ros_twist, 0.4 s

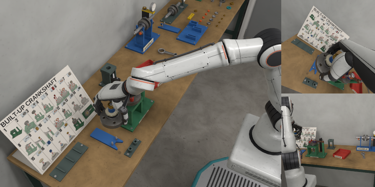R 681 302 229, 0 0 -100, 100 -2 0, 98, tips 21 7 177, 34 126 178, 8 126 178, -14 60 79, -31 60 72. Base. Camera 234 864 1111, 33 -60 -73, -87 -49 0

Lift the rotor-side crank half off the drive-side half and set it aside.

twist: {linear: {x: -0.027, y: 0.174, z: -0.153}, angular: {x: 0.00, y: 0.00, z: 0.00}}
gripper: {position: 0.083}
thumb: {thumb_x: 0.000, thumb_y: 0.000, thumb_z: 0.000}
index: {index_x: 0.000, index_y: 0.000, index_z: 0.000}
middle: {middle_x: 0.000, middle_y: 0.000, middle_z: 0.000}
ring: {ring_x: 0.000, ring_y: 0.000, ring_z: 0.000}
little: {little_x: 0.000, little_y: 0.000, little_z: 0.000}
cmd_vel: {linear: {x: 0.000, y: 0.000}, angular: {z: 0.000}}
